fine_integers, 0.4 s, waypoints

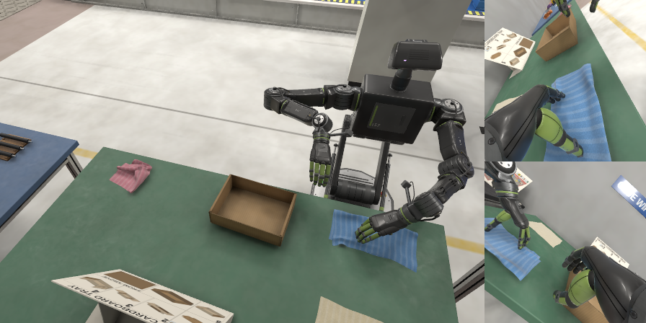R 514 -246 121, 46 7 -88, 87 13 47, 50, tips 15 14 125, 21 79 125, 4 79 125, -12 80 122, -27 82 109. L 626 -31 24, 0 -1 -100, -32 95 -1, 96, tips 15 13 123, 21 -104 125, 4 -106 126, -12 -107 122, -28 -104 102. Base. Camera 1296 -306 1014, -65 -21 -73, -29 96 -2
51367,-24637,12147,18145,20991,5203,5017,1528,1409,12452,2087,7912,12524,393,7940,12545,-1235,7957,12166,-2739,8192,10949,62624,-3080,2416,5082,-30996,186,9600,1485,1271,12282,2124,-10418,12476,376,-10586,12571,-1241,-10668,12150,-2817,-10435,10224,0,0,0

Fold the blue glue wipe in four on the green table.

51249,-24644,12023,18131,20977,5202,5041,1541,1386,12452,2084,7922,12523,396,7946,12541,-1232,7958,12168,-2745,8207,10947,62584,-3047,2224,5129,-30990,206,9600,1491,1266,12297,2123,-10503,12451,380,-10607,12568,-1280,-10646,12161,-2809,-10449,10225,1,9,0
